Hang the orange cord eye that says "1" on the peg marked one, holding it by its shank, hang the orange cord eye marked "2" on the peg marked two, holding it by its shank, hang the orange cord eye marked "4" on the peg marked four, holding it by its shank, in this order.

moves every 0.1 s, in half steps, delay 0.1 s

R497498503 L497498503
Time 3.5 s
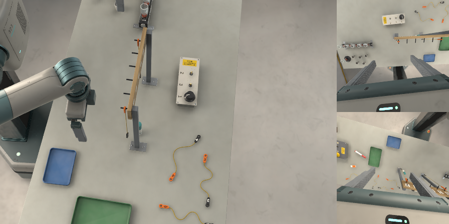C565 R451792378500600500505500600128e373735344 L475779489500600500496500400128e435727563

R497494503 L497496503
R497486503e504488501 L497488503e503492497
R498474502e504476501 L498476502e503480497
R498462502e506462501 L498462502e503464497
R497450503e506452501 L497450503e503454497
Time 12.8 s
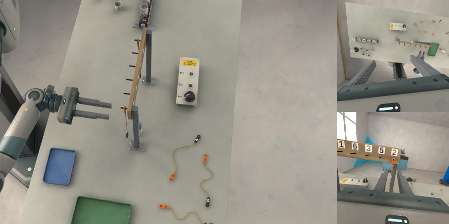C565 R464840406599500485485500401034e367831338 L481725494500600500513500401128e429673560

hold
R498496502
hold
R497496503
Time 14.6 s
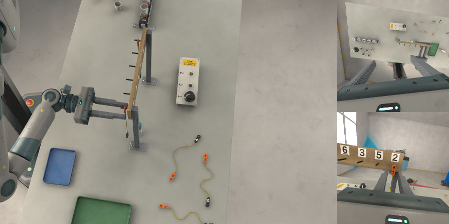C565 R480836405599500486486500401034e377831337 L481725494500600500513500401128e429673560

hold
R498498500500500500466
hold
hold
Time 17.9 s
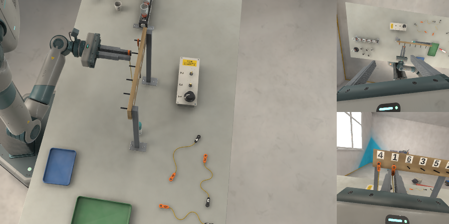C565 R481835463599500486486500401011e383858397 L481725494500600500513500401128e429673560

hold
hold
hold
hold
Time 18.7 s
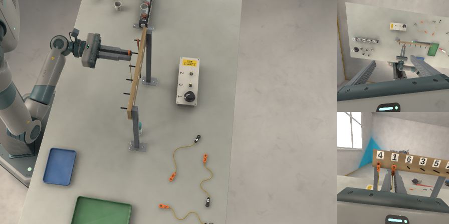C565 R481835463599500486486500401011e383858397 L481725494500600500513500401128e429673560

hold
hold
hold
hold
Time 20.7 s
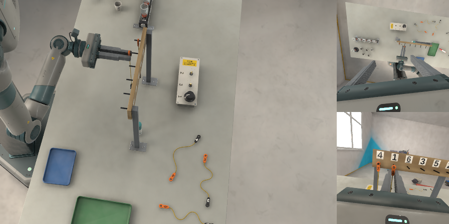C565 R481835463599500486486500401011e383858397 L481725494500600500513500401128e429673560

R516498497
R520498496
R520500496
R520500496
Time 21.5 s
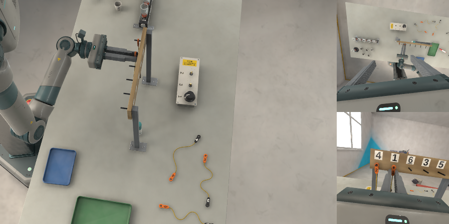C565 R487835462599500486486500401011e387858397 L481725494500600500513500401128e429673560

hold
hold
hold
hold
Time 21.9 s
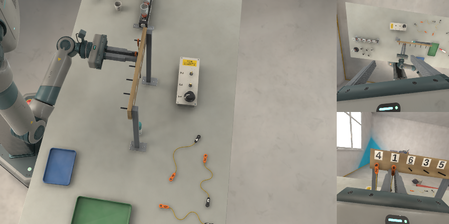C565 R488835462599500486486500401011e387858397 L481725494500600500513500401128e429673560

hold
hold
hold
hold
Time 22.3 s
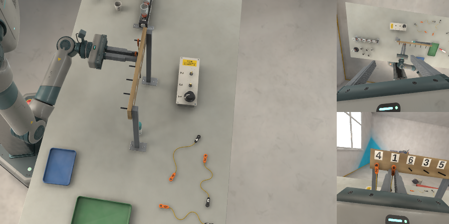C565 R488835462599500486486500401011e387858397 L481725494500600500513500401128e429673560

hold
hold
hold
hold
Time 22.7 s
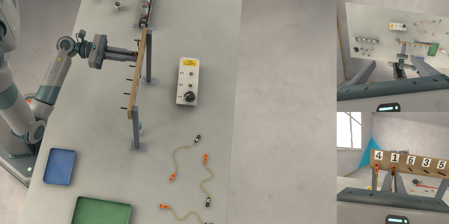C565 R488835462599500486486500401011e387858397 L481725494500600500513500401128e429673560

hold
R498498498500500500522
hold
hold
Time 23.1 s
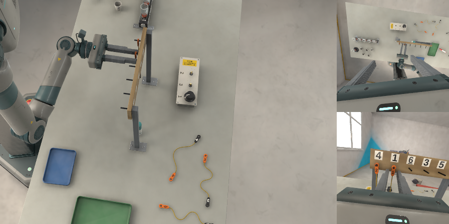C565 R488835462599500486486500401033e387858397 L481725494500600500513500401128e429673560

hold
hold
hold
hold
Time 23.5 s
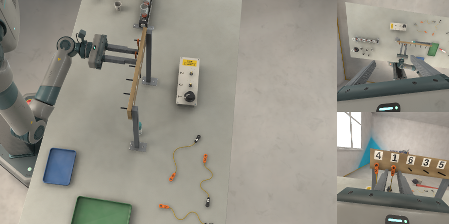C565 R488835462599500486486500401033e387858397 L481725494500600500513500401128e429673560

hold
hold
R498498500
hold
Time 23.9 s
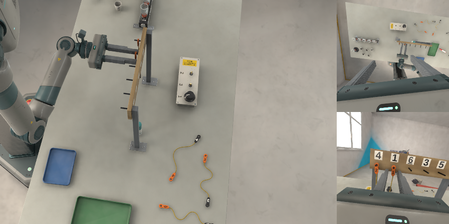C565 R488835462599500486486500401033e387858397 L481725494500600500513500401128e429673560

R488498503
R472498504
R452500515
R437500530
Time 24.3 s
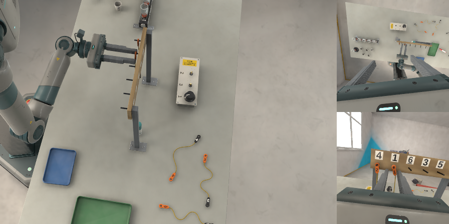C565 R486835463599500486486500401033e386858397 L481725494500600500513500401128e429673560

R446500553e475506546
R476498579e502504573
R517498578
R549498557
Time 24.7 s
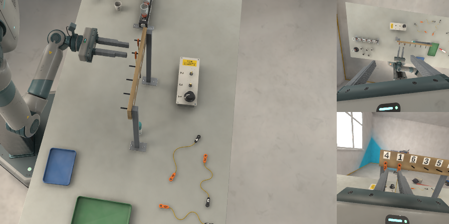C565 R478835472599500486486500401033e382859403 L481725494500600500513500401128e429673560

R561500526
R554498505
R536496496
R517496494
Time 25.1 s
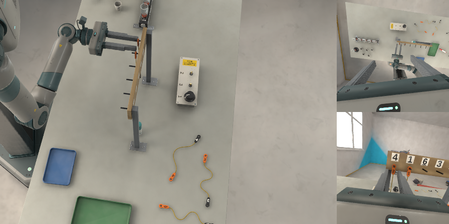C565 R488835477599500486486500401033e388858411 L481725495500600500513500401128e429673560

hold
hold
hold
hold
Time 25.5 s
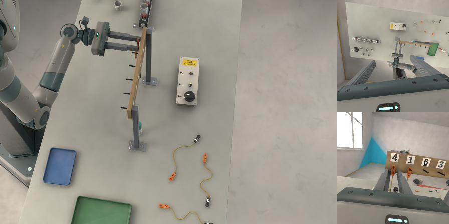C565 R489835477599500486486500401033e390858411 L481725494500600500513500401128e429673560

hold
hold
hold
hold
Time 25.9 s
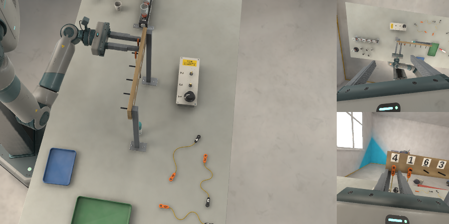C565 R489835477599500486486500401033e390858411 L481725495500600500513500401128e429673560

hold
hold
hold
R498498498500500498467
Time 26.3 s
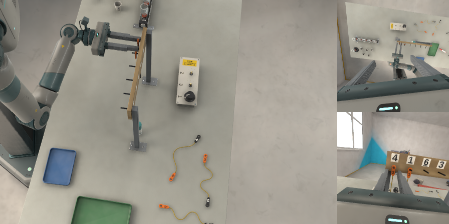C565 R489835477599500486486500401033e390858411 L481725495500600500513500401128e429673560

hold
hold
hold
hold
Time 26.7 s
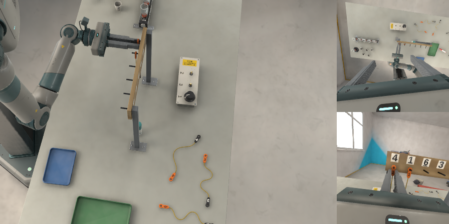C565 R489835477599499486486500401011e390858411 L481725494500600500513500401128e429673560

hold
hold
hold
hold
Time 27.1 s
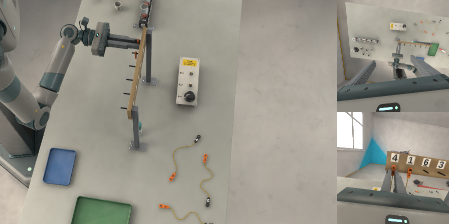C565 R489835477599499486486500401011e390858411 L481725495500600500513500401128e429673560

hold
hold
R490498500
R478496503
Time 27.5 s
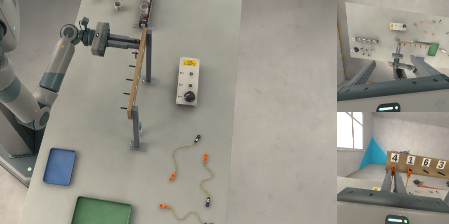C565 R489835477599499486486500401011e390858411 L481725494500600500513500401128e429673560

R460496505
R447496501
R441498482
R440498458e462502457
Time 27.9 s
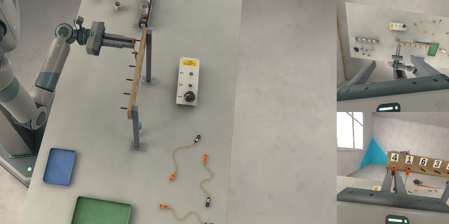C565 R483835477599500486486500401011e386859411 L481725495500600500513500401128e429673560

R451498425e467498425
R463498397e474494399
R475498378e476486382
R480500369e476480372
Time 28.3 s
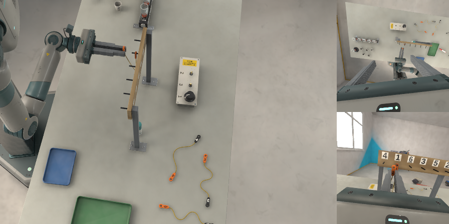C565 R475835465599500487487500401011e380859400 L481725495500600500513500401128e429673560

R479498367502502500500e477470368
R479498365e476462364
R479498365e476452364
R479498367e478444362
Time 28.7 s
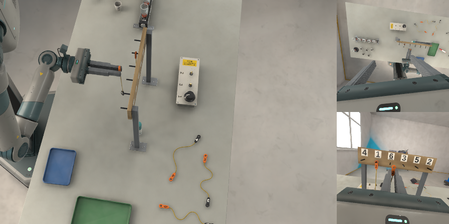C565 R473835443599500487487501401011e376854378 L481725494500600500513500401128e429673560

R480498371
R481498375
R483498387
R488498400
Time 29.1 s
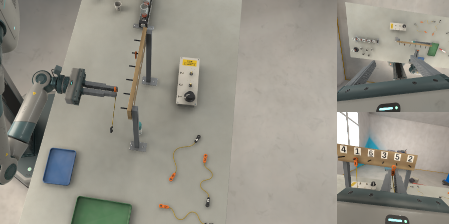C565 R470835422599500487487501401011e372844355 L481725494500600500513500401128e429673560

R499498418e505440419
R510498434
R519498457
R524498476
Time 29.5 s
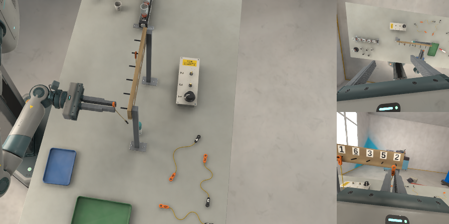C565 R469835409599500486486501401011e371833339 L481725494500600500513500401128e429673560

hold
R508498498
hold
hold
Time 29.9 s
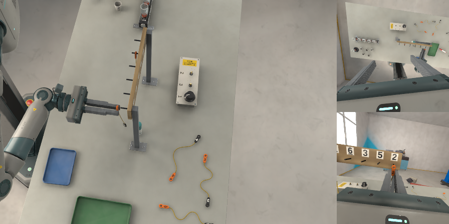C565 R473835406599500486486501401011e373831337 L481725494500600500513500401128e429673560

hold
hold
hold
hold
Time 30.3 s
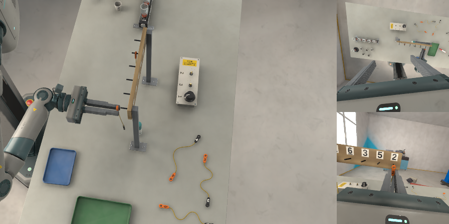C565 R473835405599500486486501401011e374831337 L481725494500600500513500401128e429673560

R497496505
hold
hold
R497498503
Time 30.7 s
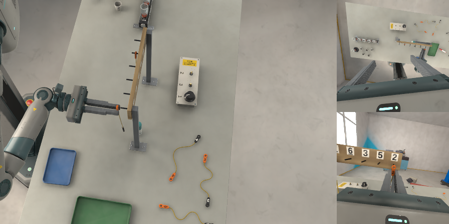C565 R473835406599500486486501401011e374831337 L481725494500600500513500401128e429673560

hold
hold
hold
hold
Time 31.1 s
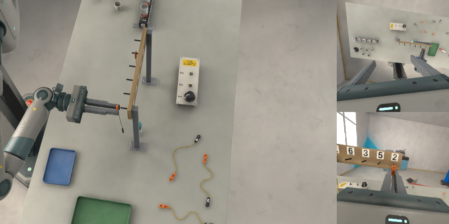C565 R473835406599500486486501401011e374831337 L481725494500600500513500401128e429673560

hold
hold
hold
hold
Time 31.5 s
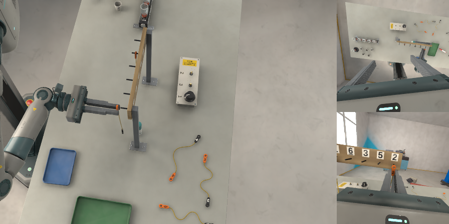C565 R473835406599500486486501401011e374831337 L481725494500600500513500401128e429673560

hold
hold
hold
hold
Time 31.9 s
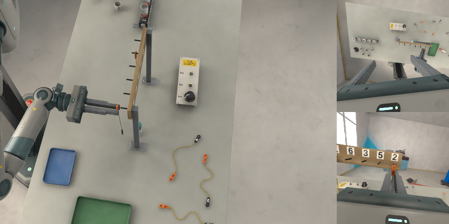C565 R473835406599500486486501401011e374831337 L481725494500600500513500401128e429673560

hold
hold
hold
hold
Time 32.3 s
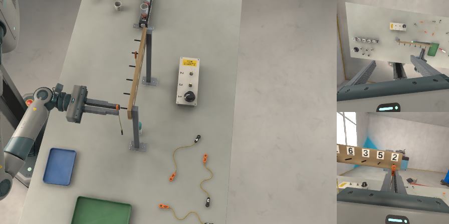C565 R473835406599500486486501401011e374831337 L481725494500600500513500401128e429673560

hold
hold
R502498500
R506496499
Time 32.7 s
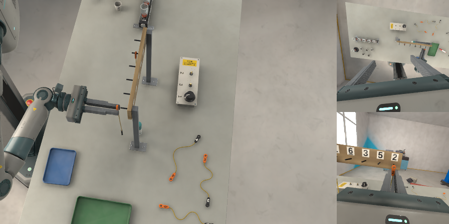C565 R473835406599500486486501401011e374831337 L481725494500600500513500401128e429673560

R512496499
R516496499
R520498500
R522498497
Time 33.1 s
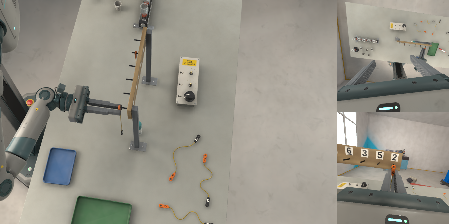C565 R475835405599500486486501401011e375831337 L481725494500600500513500401128e429673560

R522498497
R518500498
R512500499
hold
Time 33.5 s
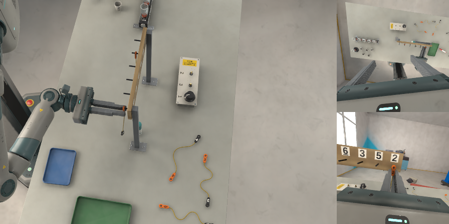C565 R479835405599500486486501401011e377831337 L481725494500600500513500401128e429673560

hold
hold
hold
hold
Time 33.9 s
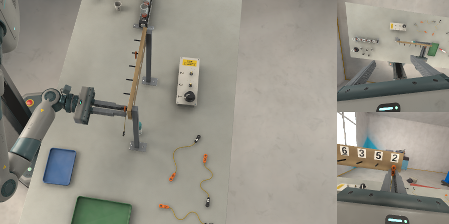C565 R480835405599500486486501401011e378831337 L481725494500600500513500401128e429673560

hold
hold
hold
hold
